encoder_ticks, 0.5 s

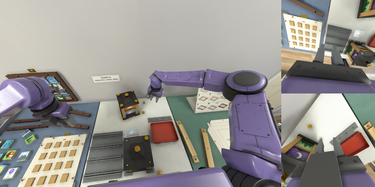R joints 111 31 55 91 82 80 -117, 552 -159 160, 6 -4 -100, -55 -83 0, 34. L joints 112 83 88 134 -27 -129 -81, 350 290 302, 0 0 -100, 1 -100 0, 26. Torso joints 790. Base. Camera 129 -9 705, 67 -8 -74, -11 -99 0
3316,2401,2679,3083,2983,2956,716,34,3326,2995,3053,3571,1737,582,1128,26,790,0,0,2048

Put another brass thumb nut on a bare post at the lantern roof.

3094,2130,2719,2602,3039,2899,251,34,3326,2996,3053,3572,1738,582,1128,26,790,0,0,2048
